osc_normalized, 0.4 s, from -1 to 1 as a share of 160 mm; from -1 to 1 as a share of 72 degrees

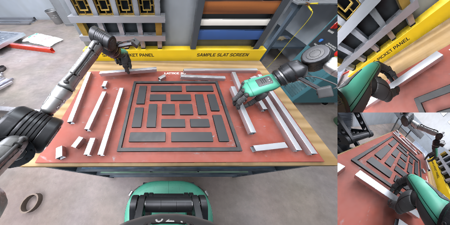R 478 -307 49, 0 0 -100, 0 100 0, 15, tips 15 32 124, 23 63 125, 6 62 125, -9 40 59, -21 40 54. L 714 214 53, 0 0 -100, -99 -10 0, 16, tips 16 -33 123, 23 -63 125, 7 -63 125, -10 -40 61, -21 -39 55. Base. Head 0 41. Camera 194 -1 425, 55 0 -83, 0 -100 0

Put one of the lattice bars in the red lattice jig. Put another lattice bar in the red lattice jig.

[-0.066, 0.416, 0.130, 0.000, 0.000, 0.000, 0.99, 0.000, 0.000, 0.000, 0.000, 0.000, 0.000, 0.000, 0.000, 0.000, -0.002, 0.008, -0.014, -0.002, 0.005, -0.008, -0.217, -0.053, 0.113, 0.001, -0.004, -0.205, 0.97, 0.000, 0.000, 0.000, 0.000, 0.000, 0.000, 0.000, 0.000, 0.000, 0.001, -0.006, -0.016, -0.004, -0.007, -0.015, 0.000, 0.000, 0.000, 0.000, 0.000]
